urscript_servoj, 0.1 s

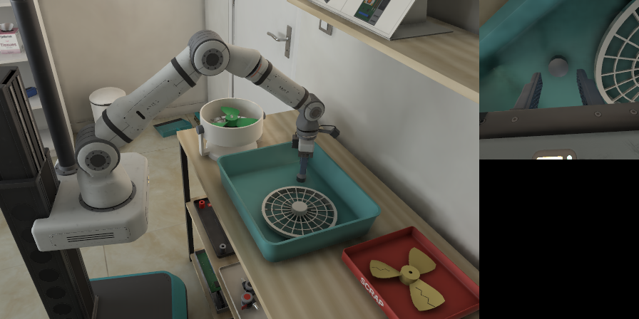R joints -7 47 81 0 51 -156, 688 79 66, 1 0 -100, -28 -96 0, 48. Torso joints 454. Base. Camera 293 -967 866, 14 80 -58, 99 -16 2
servoj([-0.1271, 0.8202, 1.4208, -0.0050, 0.8946, -2.7268])
rq_move(144)
set_torso([0.454])
set_base([0.000, 0.000, 0.0000])

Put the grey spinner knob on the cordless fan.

servoj([-0.1287, 0.8340, 1.4199, -0.0055, 0.8813, -2.7249])
